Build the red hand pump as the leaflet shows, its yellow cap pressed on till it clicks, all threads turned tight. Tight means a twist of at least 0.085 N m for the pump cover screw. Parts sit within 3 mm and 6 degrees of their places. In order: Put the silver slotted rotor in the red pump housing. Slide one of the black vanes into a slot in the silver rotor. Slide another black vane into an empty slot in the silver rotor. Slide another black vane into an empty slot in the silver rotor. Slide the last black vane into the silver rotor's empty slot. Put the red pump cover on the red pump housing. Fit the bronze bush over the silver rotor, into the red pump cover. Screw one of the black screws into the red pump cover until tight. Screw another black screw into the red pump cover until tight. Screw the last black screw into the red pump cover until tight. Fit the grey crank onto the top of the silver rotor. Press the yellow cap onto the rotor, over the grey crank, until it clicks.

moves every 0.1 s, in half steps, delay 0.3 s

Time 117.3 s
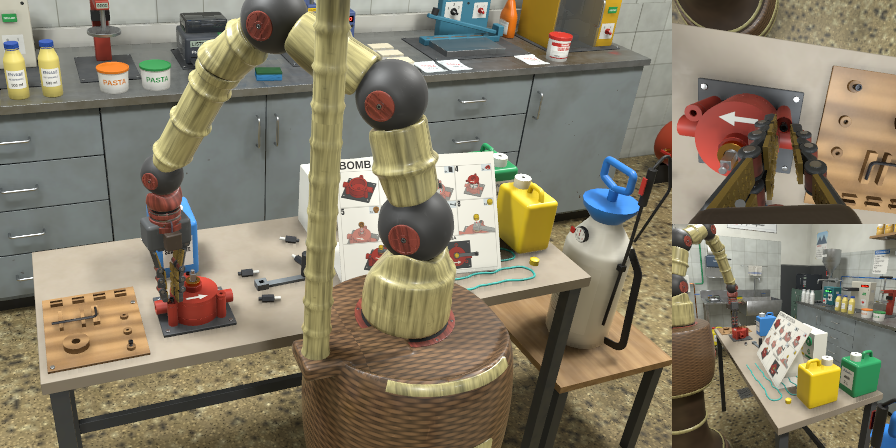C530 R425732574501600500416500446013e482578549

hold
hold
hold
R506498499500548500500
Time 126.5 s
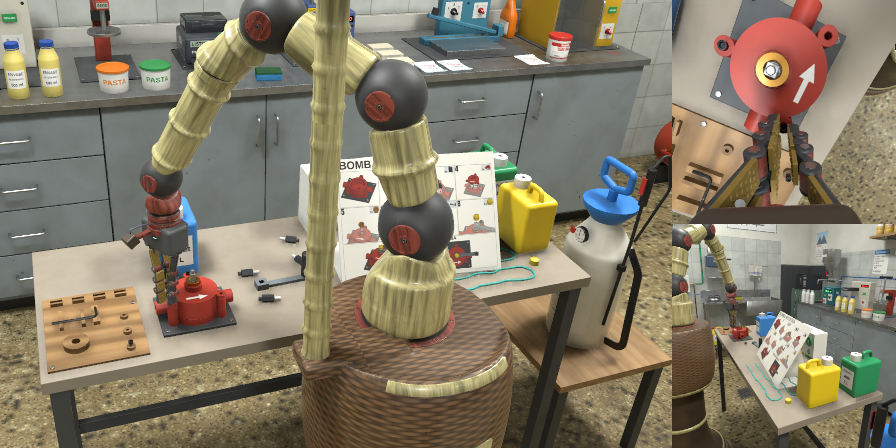C530 R425732571500600499568499427008e481577548

R504496501500532500500
R504496499500506500500
hold
hold
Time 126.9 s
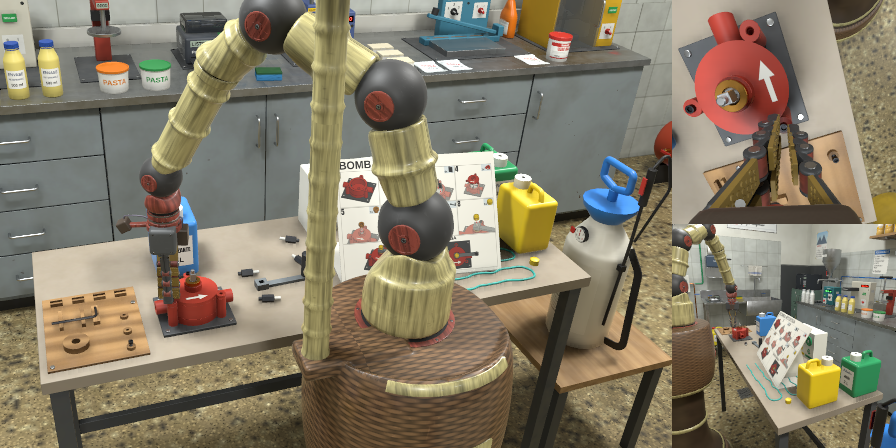C530 R425733572500600500510500400008e481578549

hold
hold
R503496496500452500500
R503496495500404500500
R506496493500376500500
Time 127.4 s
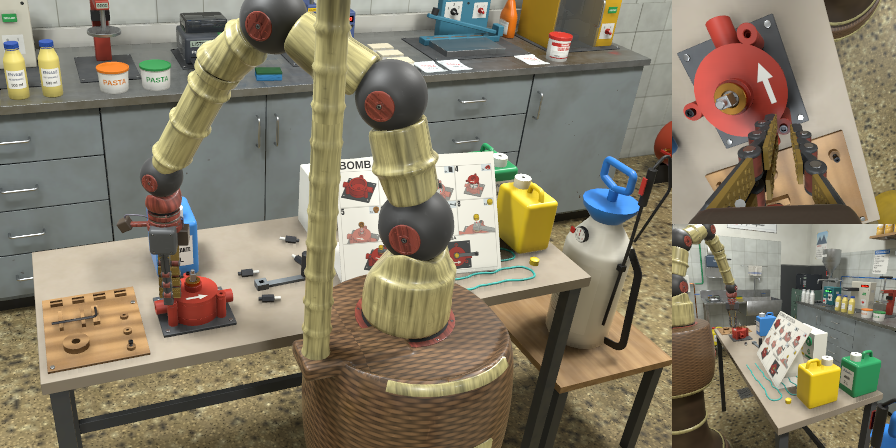C530 R425732572500600500507500400015e481578549

R505496495500374500500
R507496495500372500500
R507496497500372502500
R509498498500374502500
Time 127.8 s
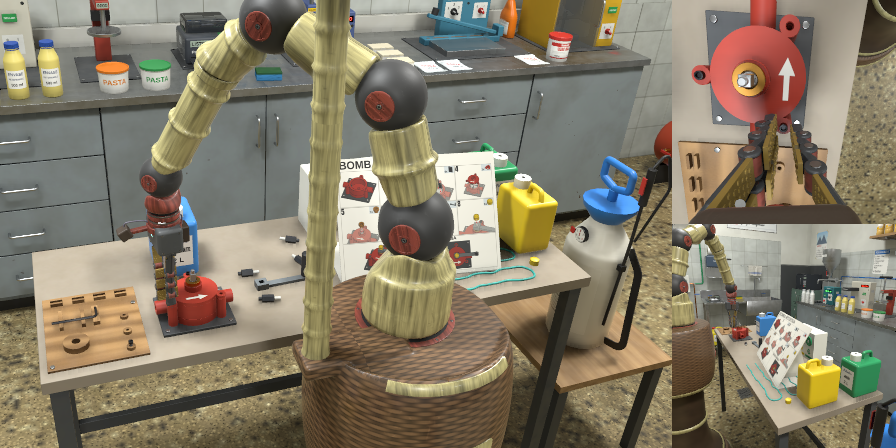C530 R425732572500600500556500417015e481577548

R508496500500374500500
R508496500500374500500
R508496502500374500500
R508498502500374500500
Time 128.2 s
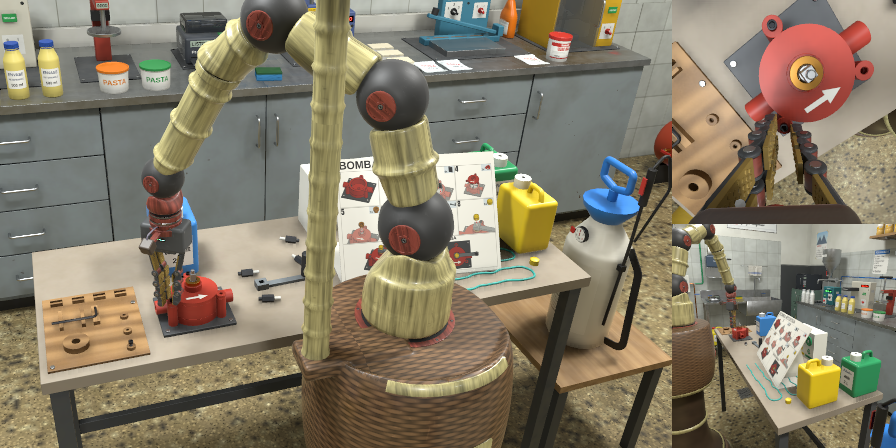C530 R426732571500600500598500479015e482577548

R507496504500372500500
R505496503500372500500
R505496505500374500500
R503496505500374500500
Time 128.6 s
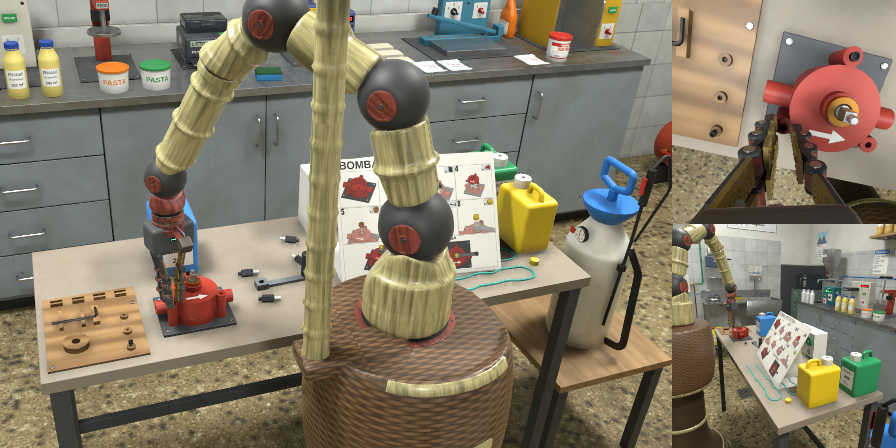C530 R427733571500600500572500569015e482577548

R501496504500374502500
R499496504500374502500
R499498504502374502500
R499496504502374500500
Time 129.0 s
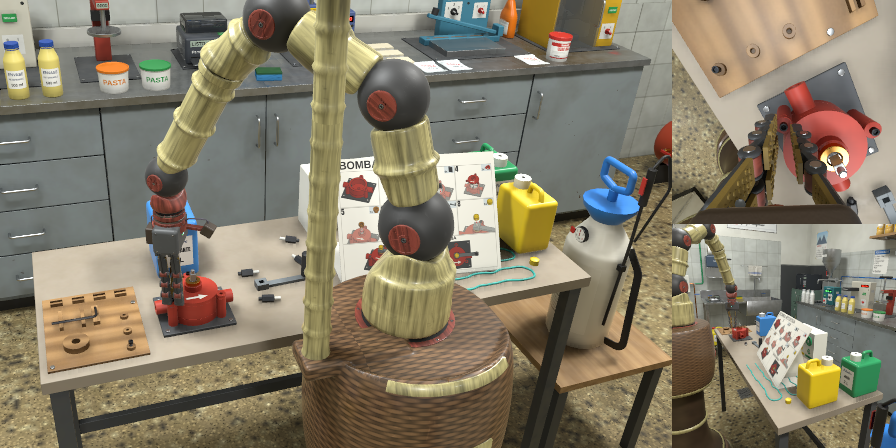C530 R428732573501600499493501600015e482577549

R497496504502374500500
R496496501500372500500
R496498499500372500500
R496496497500374500500
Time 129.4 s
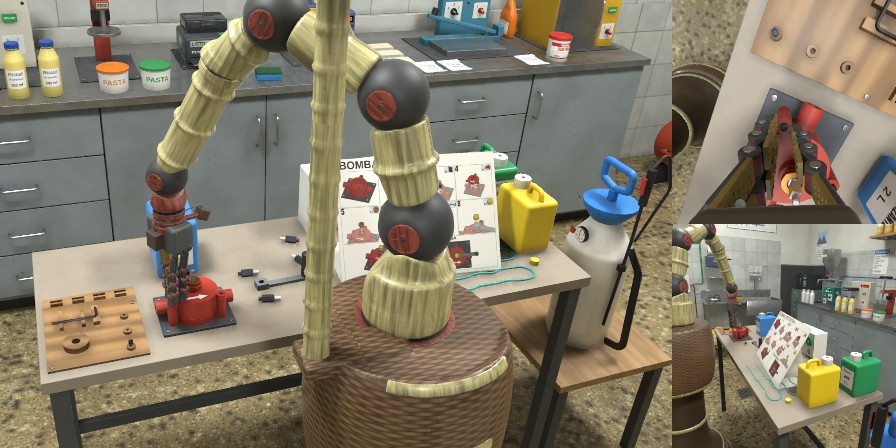C530 R427733574500600500419500559015e482577549

R498496498500382500485
R500498498500422502500
R502498498500466502500
R502498498
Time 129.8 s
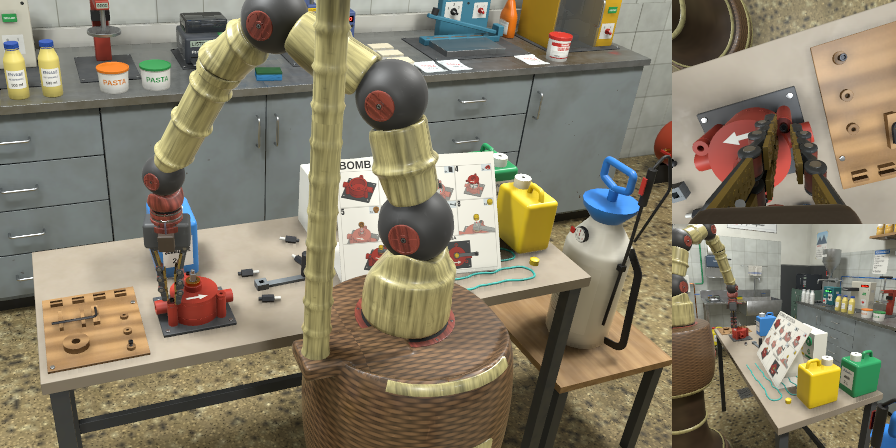C530 R426732574500600500403500476015e482578549

hold
hold
hold
hold
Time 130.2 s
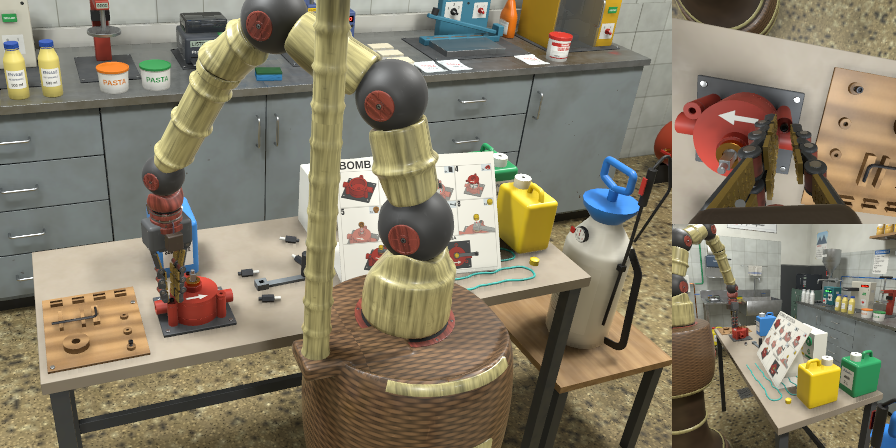C530 R425733574500600500417500444015e482578549

hold
hold
hold
hold
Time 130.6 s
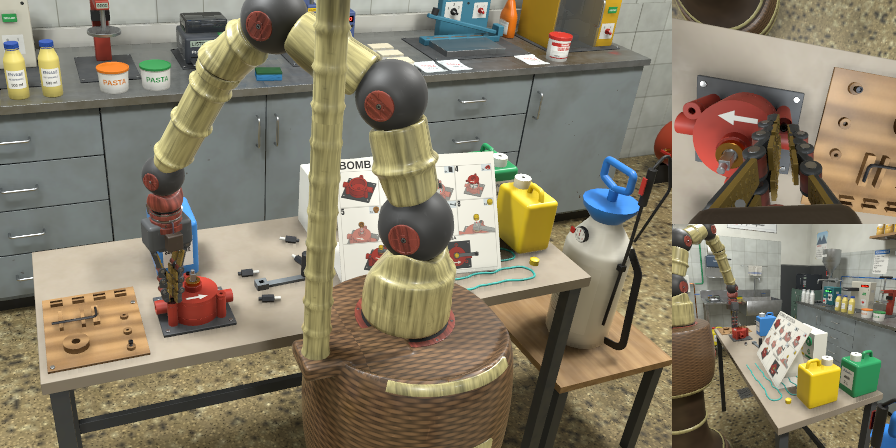C530 R425733574500600499417500444008e482578549

R506496499500548500500
R508496500500598500500
R508496500500624500500
R509498498500626498500
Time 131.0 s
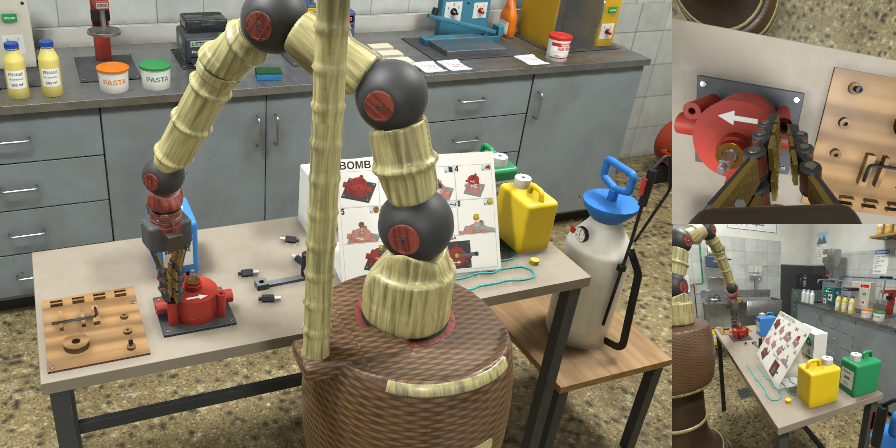C530 R425733574500600500417500444008e482578549

R509496498500626498500
R509496496498628500500
R507496495498626500500
R507496493500626500500
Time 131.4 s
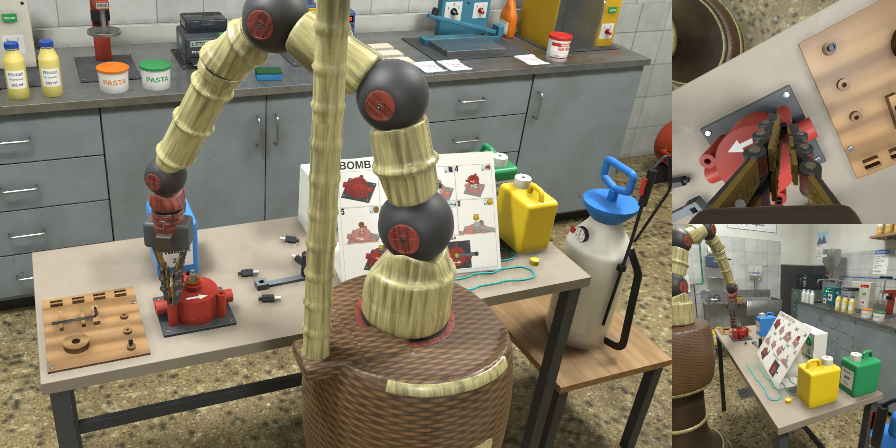C530 R426733574500600500401500515008e482577549

R506496493500626500500
R504498493500628500500
R504498493498626500500
R502498492498626500500
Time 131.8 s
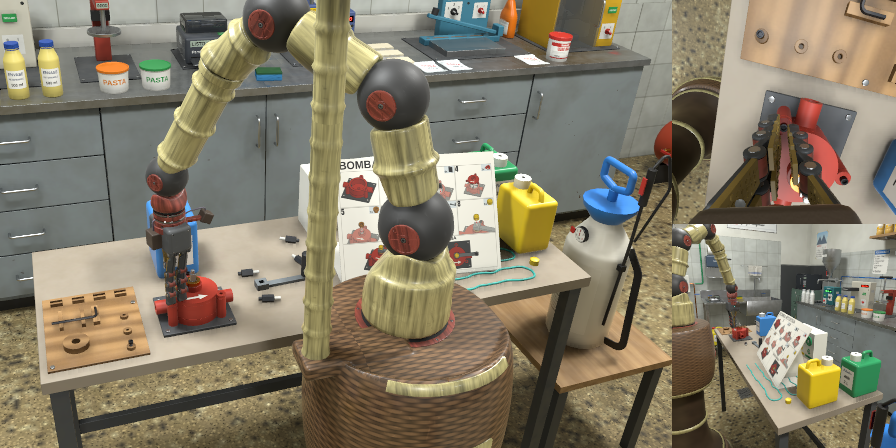C530 R427733573500600500448500585008e482577549

R499498494498626500500
R499498494500628500500
R497498495500628500500
R497498495500626502500
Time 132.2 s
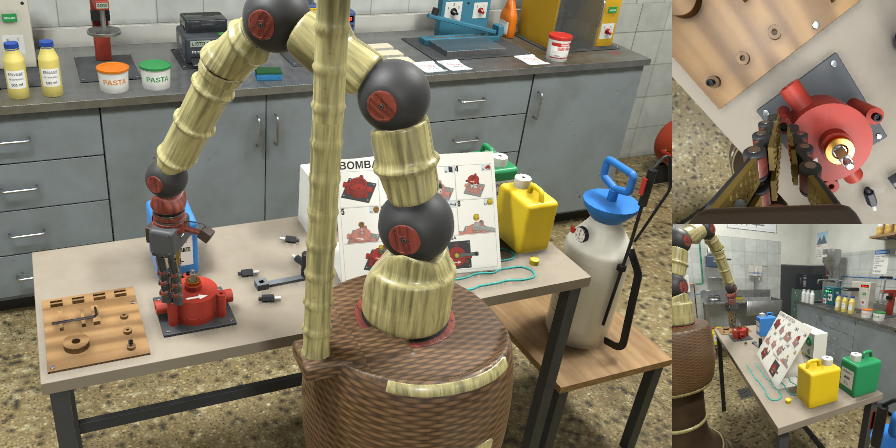C530 R428733572500600500531500595008e482577548

R496498497500626502500
R496498499500626502500
R496498499500626500500
R498498502500626500500
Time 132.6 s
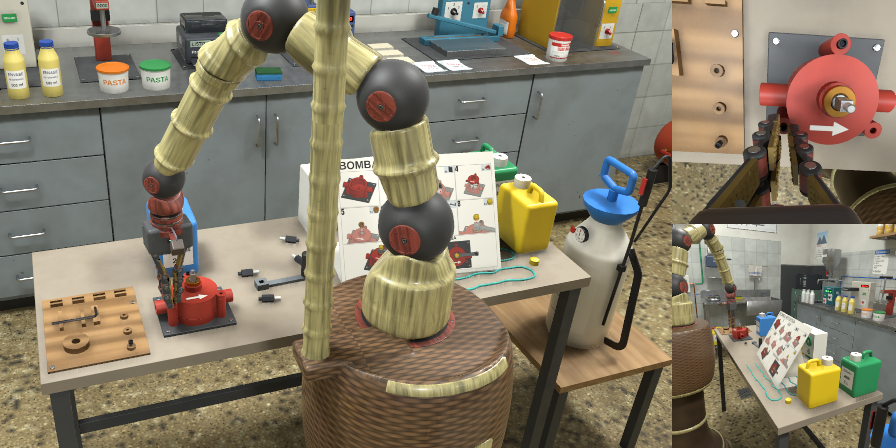C530 R427733571501600500589499546008e482577548

R498498502500628500500
R499498504500628500500
R499498504502626500500
R501498504502618500510
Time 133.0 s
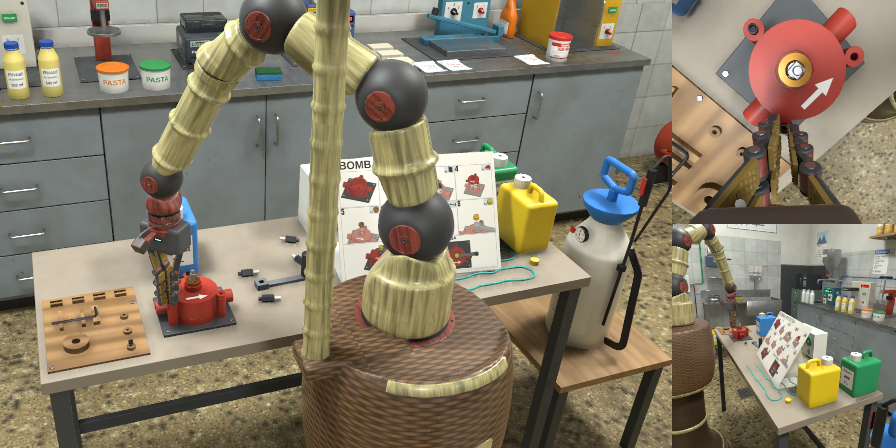C530 R425733571501600499588499453008e481578548

R502496502500578500508
R502496500500534500500
hold
hold
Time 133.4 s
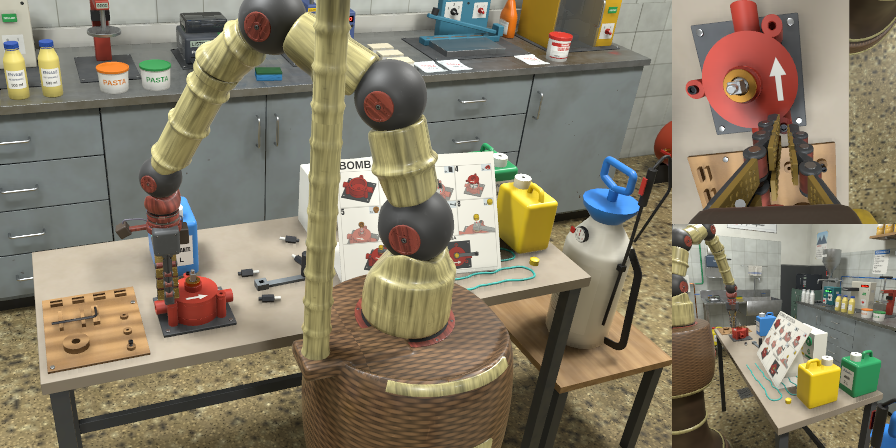C530 R425733572500600500522500402008e481578549

hold
hold
hold
R505496497500452500500
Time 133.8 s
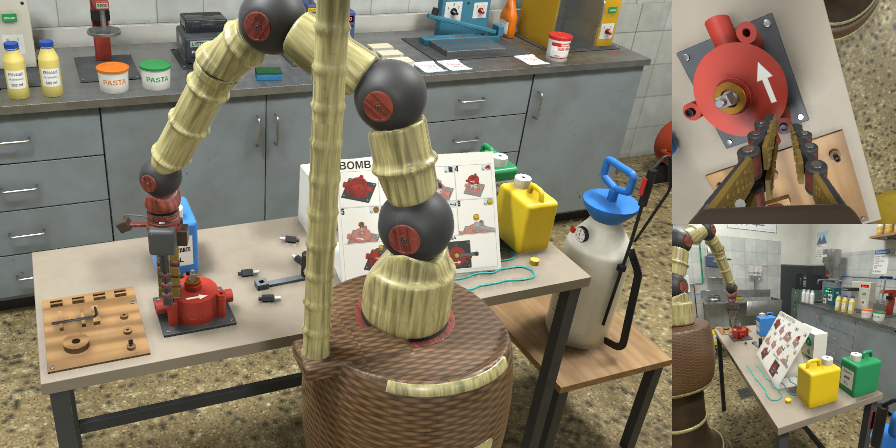C530 R425733572500600500507500400016e481578549

R505496495500404500500
R506496493500376502500
R506496493500374502500
R507496495500372500500
R509496498500372500500
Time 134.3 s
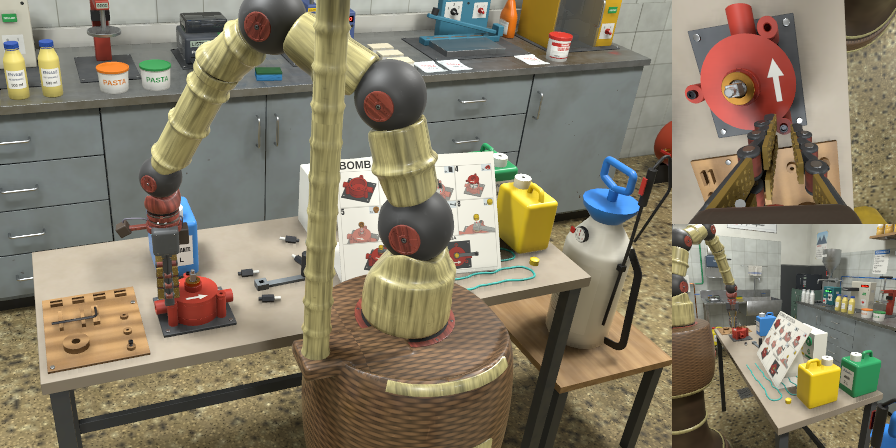C530 R425733572501600500537499407016e481578548

R509496498500374500500
R509496498500374500500
R508496500500374500500
R508496502500374500500
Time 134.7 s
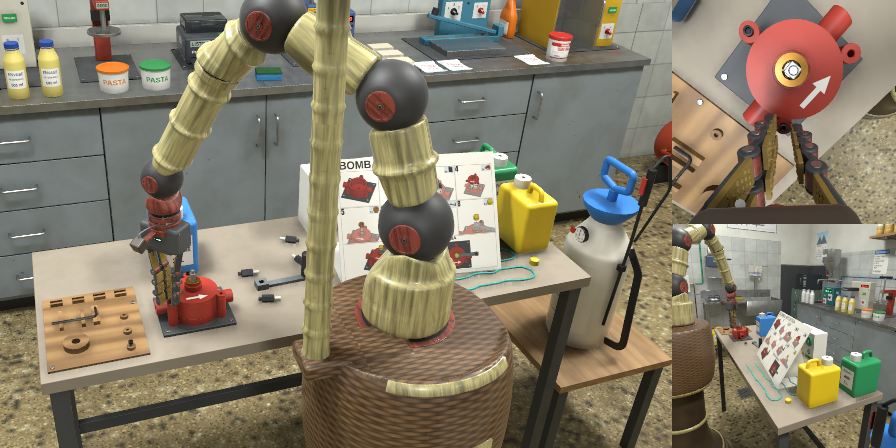C530 R426733571500600500595500469016e481577548

R507498504500374502500
R507496504500374502500
R507496504500374500500
R505496505502374500500
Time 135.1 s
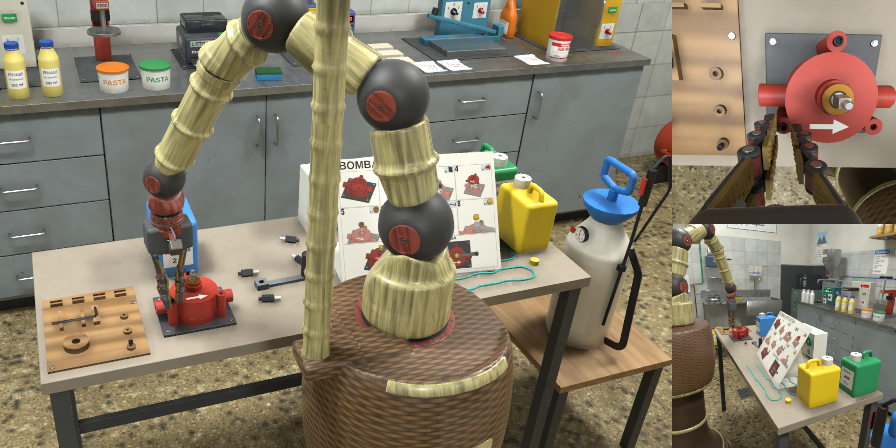C530 R427733571500600500585500552016e482577548

R503498505502374500500
R501498504500374500500
R499496504500374500500
R499496504500374500500
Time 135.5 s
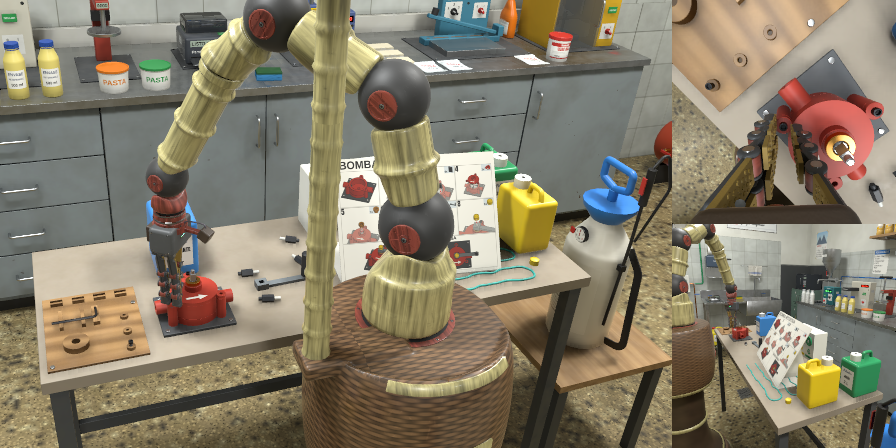C530 R428733572500600500515500599016e483577549

R497496504500372500500
R497496504500372500500
R496496501502374502500
R498496500502374502500
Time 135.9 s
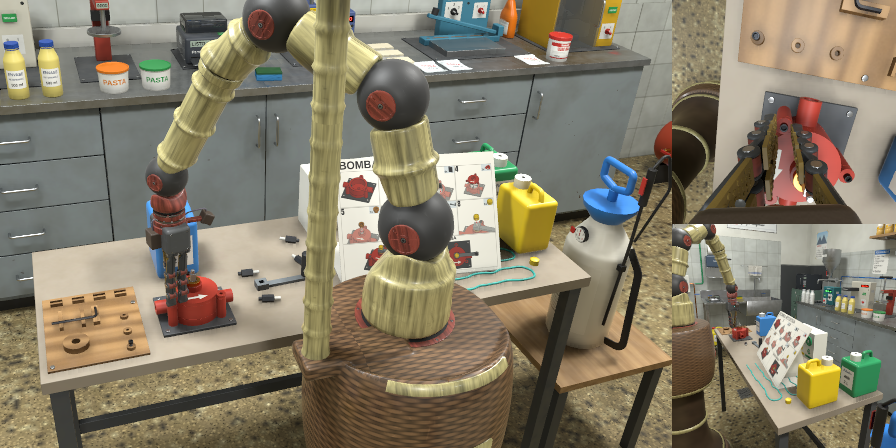C530 R427733573500600499435501576016e482577549

R498496498500374500500
R496496497500382500484
R498498498500422500500
hold
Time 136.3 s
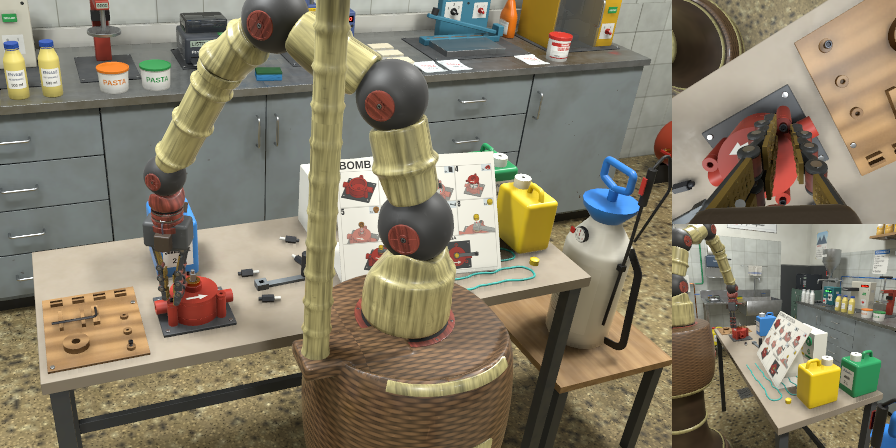C530 R426733574500600500400500498016e482577549

R502498498500494500500
hold
hold
hold
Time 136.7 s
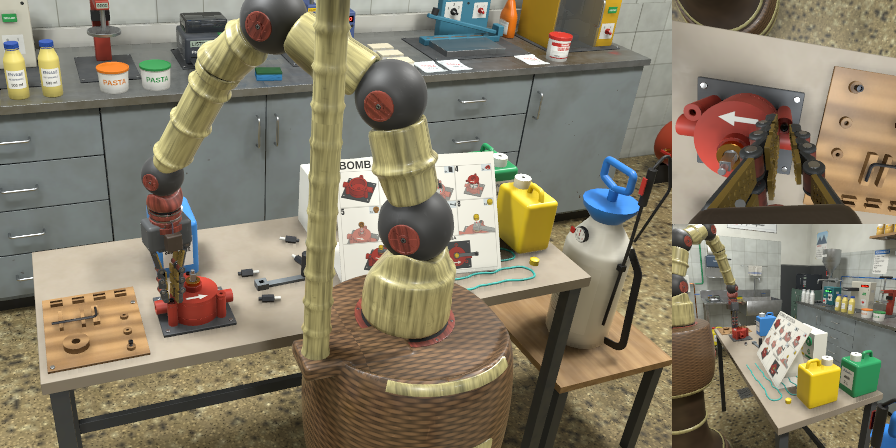C530 R425733574500600500416500445010e481578549

hold
hold
hold
R506498499500546500500
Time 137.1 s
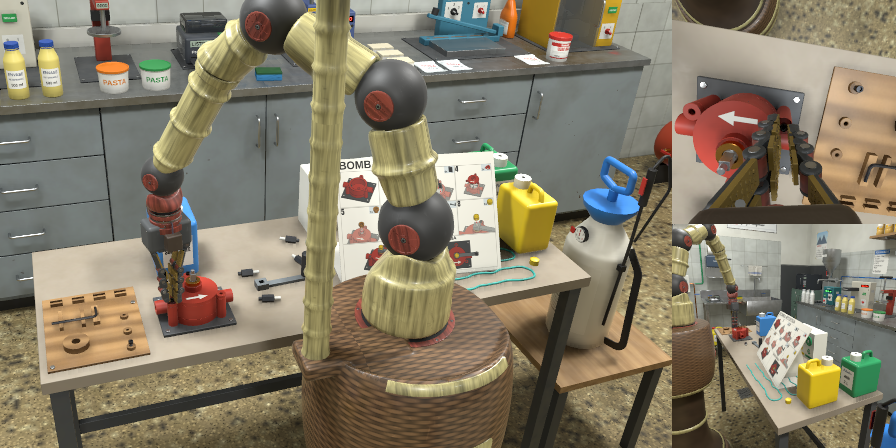C530 R425733574500600500417500445008e481578549

R508498500500592500500
R508498500500618500500
R509498498500620500500
R509498498500620500500
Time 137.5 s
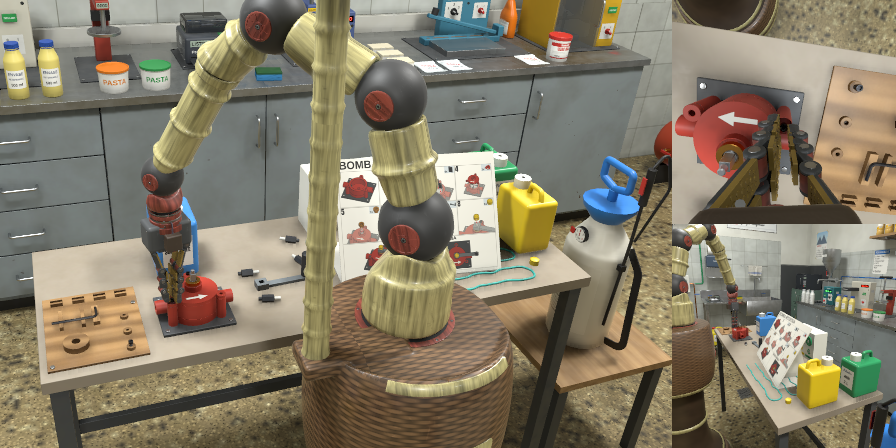C530 R425733574500600500412500453008e481578549

R509498496500620500500
R507498495500620500500
R507498495500620500500
R506498493500620500500
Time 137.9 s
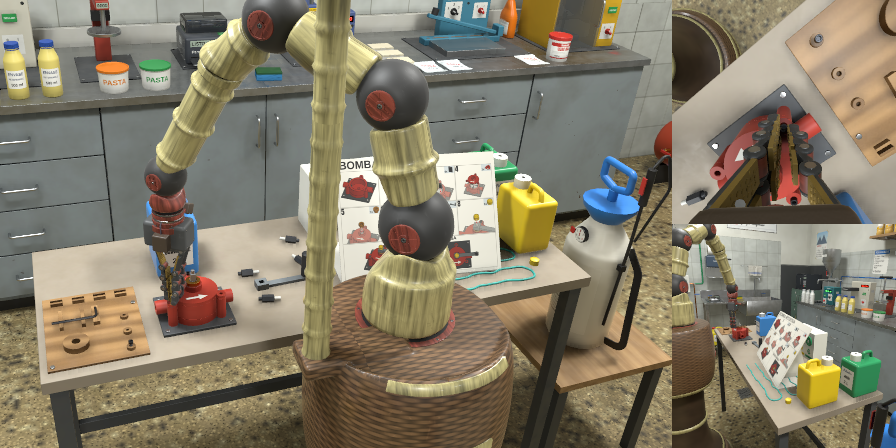C530 R427733574500600500405500532008e482577549

R504498493498620500500
R504498493498620500500
R502498492500620500500
R501498494500620500500
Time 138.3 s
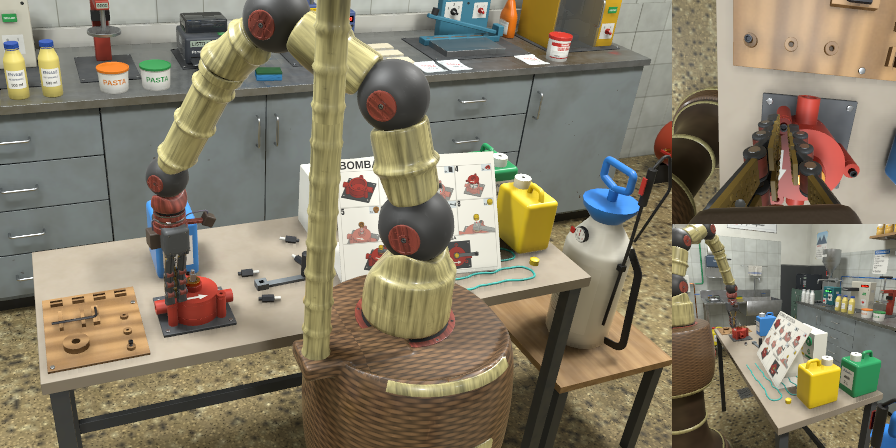C530 R428733573500600500460500592008e482577549

R499498494500620500500
R499498496498620500500
R497498495500620502500
R496498497500620502500
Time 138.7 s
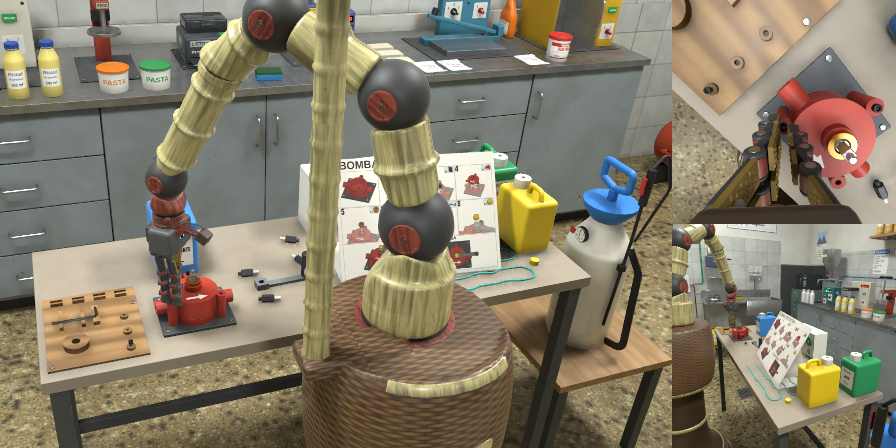C530 R428733572500600500540500592008e482577548

R496498497500620500500
R496498499500620500500
R498498500500618500500
R498498502500610502500
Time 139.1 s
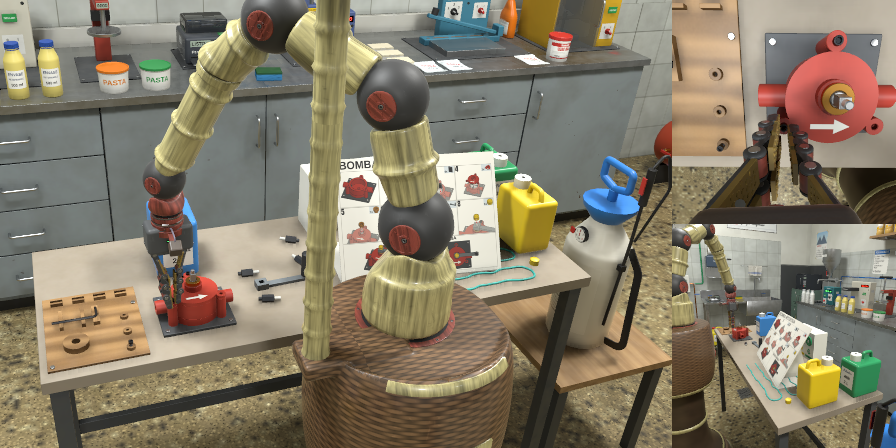C530 R427733571500600500595500532008e482577548

R500498502500598502500
R500498502500582500500
R500498502500568500500
R502498500500552500500
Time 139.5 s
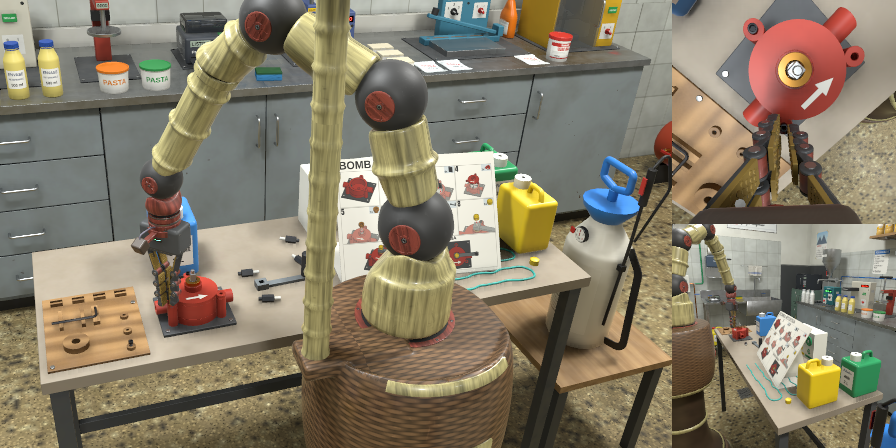C530 R425733571500600500589499454008e481578548

R502498500502536500500
R502498500502520500500
R502498498500508500510
R502496498500502500507
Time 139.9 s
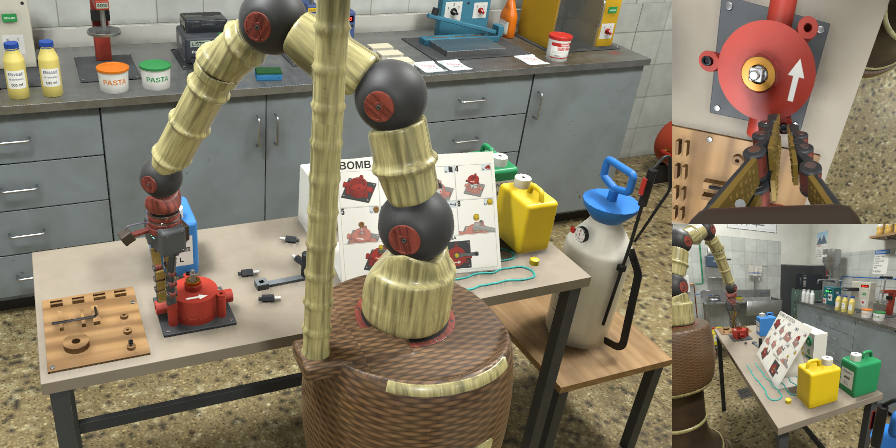C530 R425733572500600499560499420008e481578549

hold
hold
hold
hold
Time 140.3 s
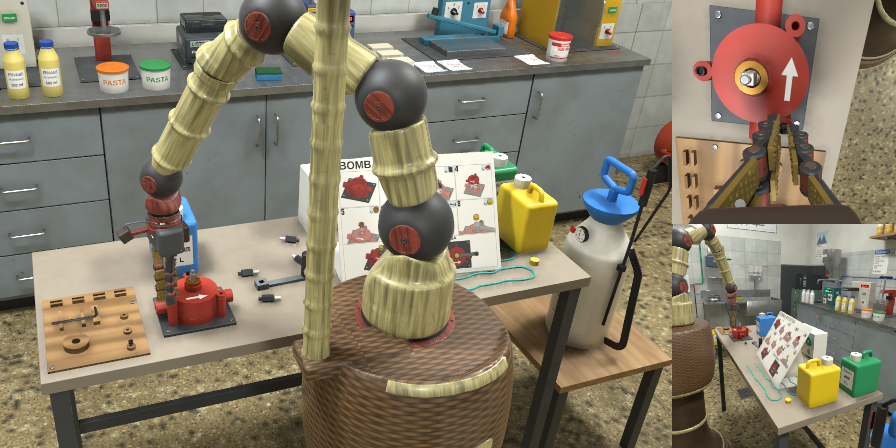C530 R425733572500600500551500414008e481578548

hold
hold
R502480498
R502466498500498500500
R496460491500480502500
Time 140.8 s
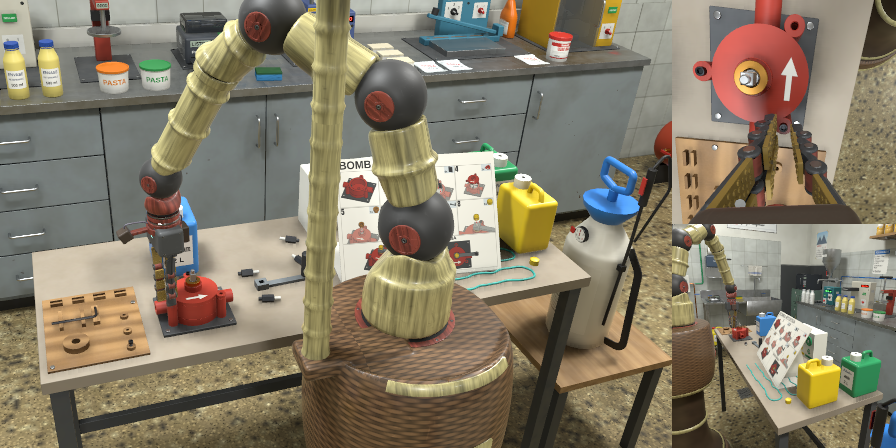C530 R425733572500600500550500414015e481578548

R491470482500456500500
R483488472500434500500
R478506469500420500500
R479518465500412500500
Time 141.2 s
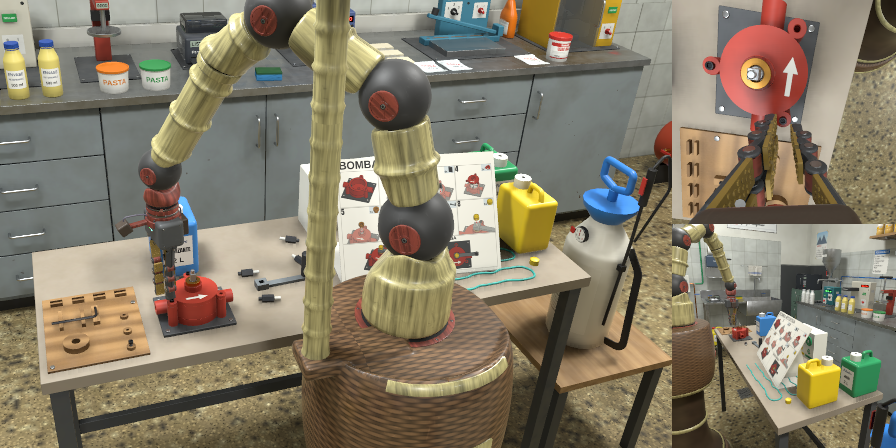C530 R424728571500600500558500418015e483575547

R479522465500412500500
R479522463500412500500
R479522465500412502500
R479524465500410502500
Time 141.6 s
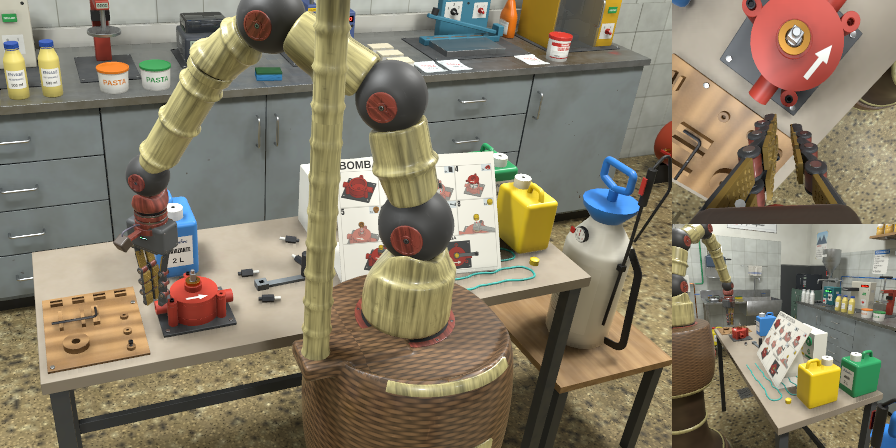C530 R420729565500600500592500461015e481576544

R479524465500410502500
R479526465500410500500
R478524467500414500500
R482522470500424500500
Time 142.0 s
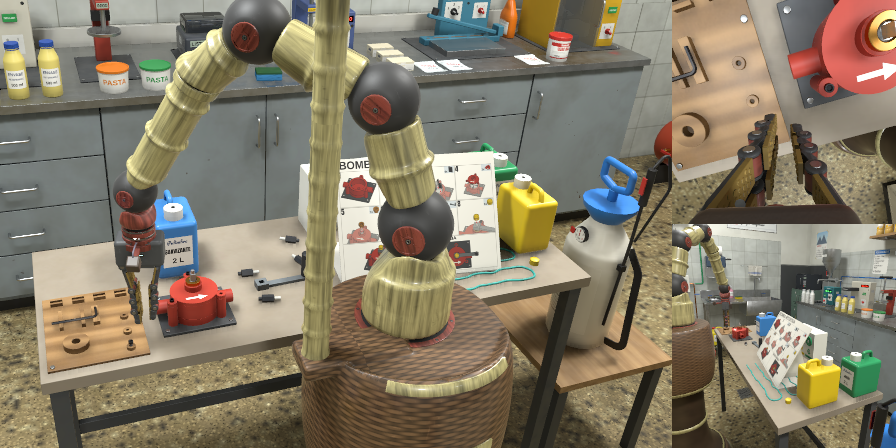C530 R415735558500600500598500521015e476580541

R485516474500438502500
R493508484500462502500
hold
R502496498
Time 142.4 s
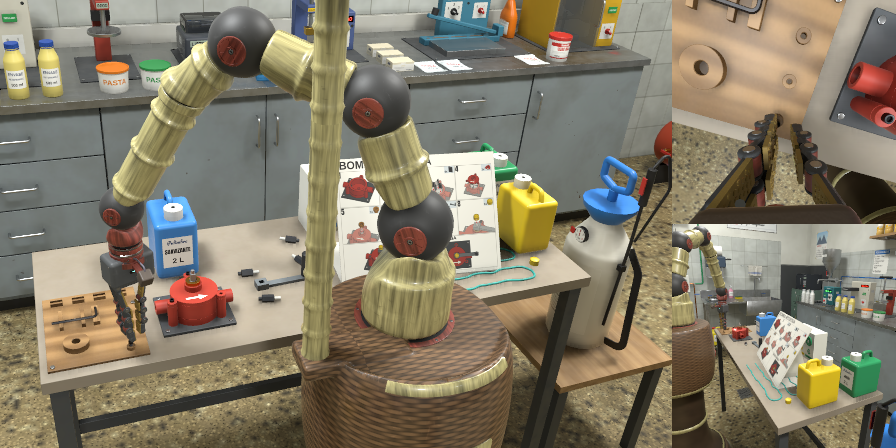C530 R410740551501600500571499570015e470585539

R504496499498500500500
hold
R502496500500500500500
R502502500
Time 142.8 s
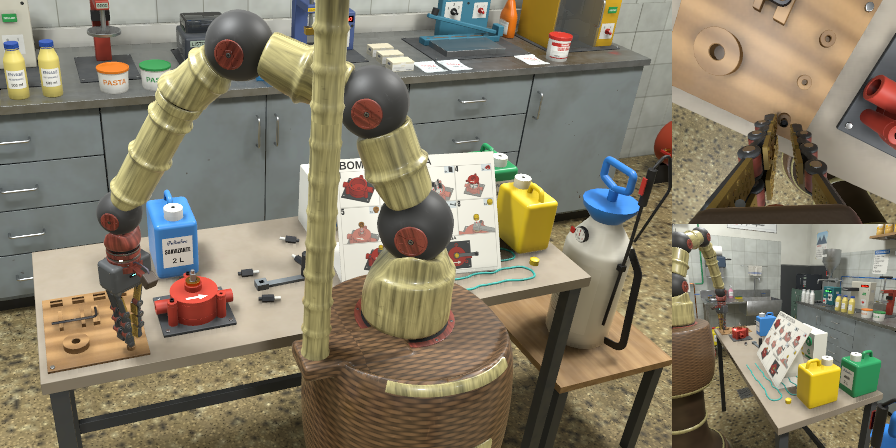C530 R410741550500600500563500578015e469586538

R500508500
R500514500
R500514500
R504512499500500500485
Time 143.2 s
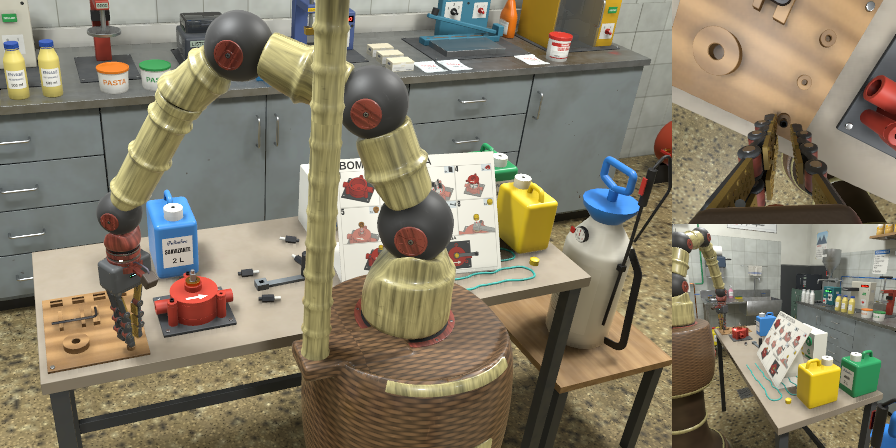C530 R410742550500600500562500578015e469586538

R504504499
hold
R502496498
hold
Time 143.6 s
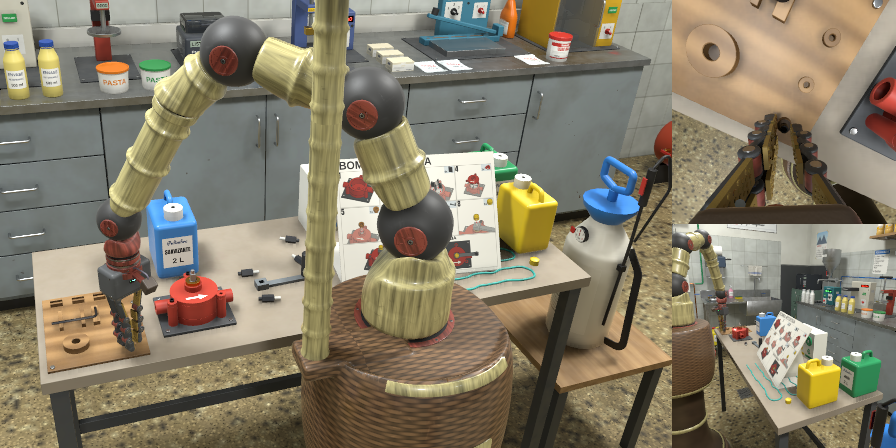C530 R410745550500600500562500578015e467588538

hold
hold
hold
hold
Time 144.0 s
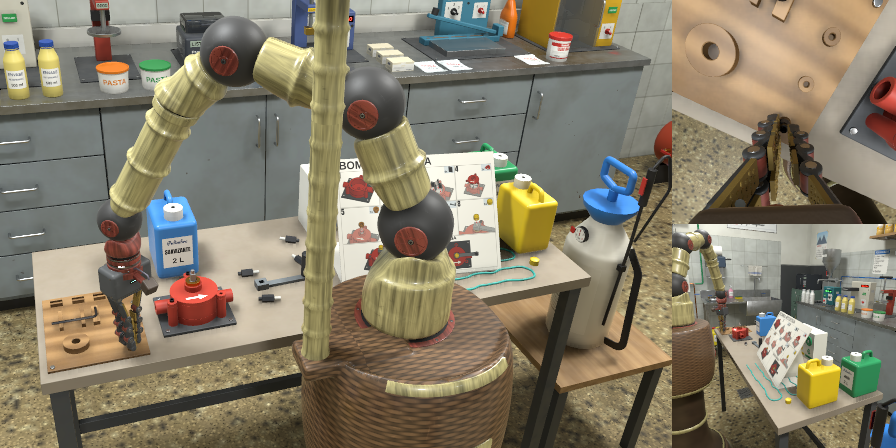C530 R410745550500600500562500578008e467588538

R502482498
R504466501500498500500
R509450506500486502500
R518448512500472500500
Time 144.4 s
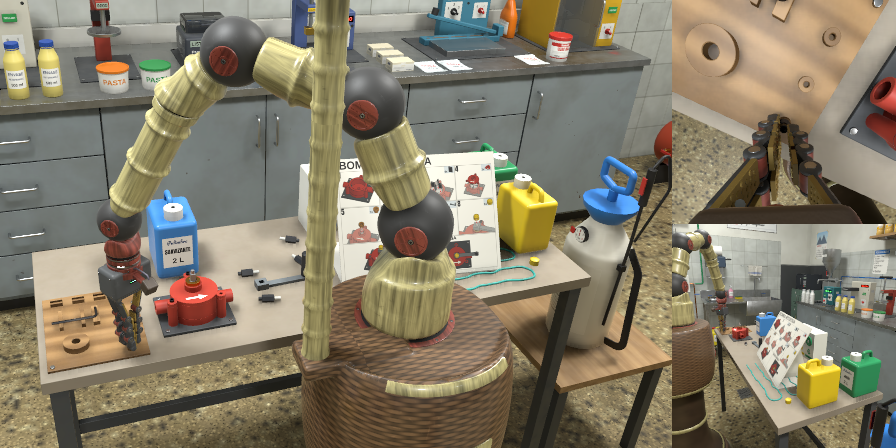C530 R410745550500600500562500578008e467589538

R530452521500448500500
R541460531502428500500
R548468536500416500500
R548472536500414498500
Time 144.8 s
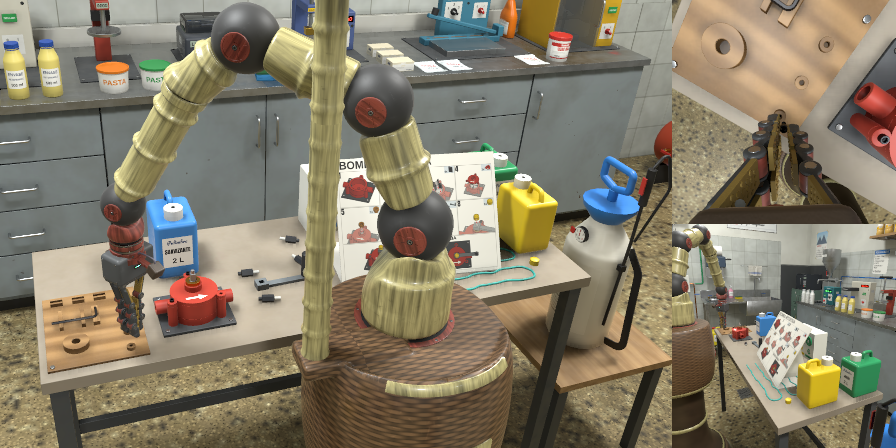C530 R412736552500600499552501585008e472583538

R548478536502412498500
R546480534502412500500
R548480536502412500500
R548480536500412498500
